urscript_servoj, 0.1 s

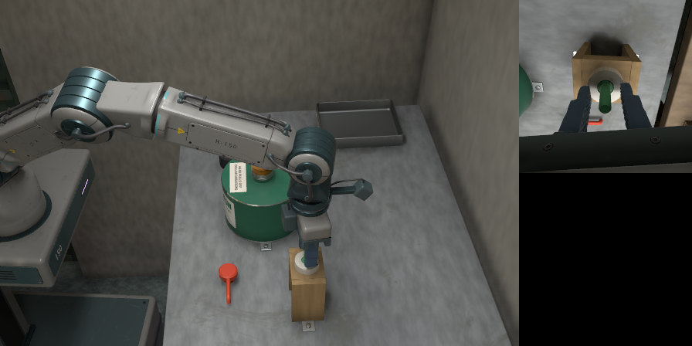R joints 25 50 21 57 -16 76 -21, 693 -169 153, -1 1 -100, 24 -97 -1, 32. Torso joints 437. Camera 686 -873 993, -8 73 -68, 100 7 -3
servoj([0.4338, 0.8684, 0.3702, 0.9921, -0.2840, 1.3342, -0.3634])
rq_move(180)
set_torso([0.437])

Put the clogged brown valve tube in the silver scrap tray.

sync()
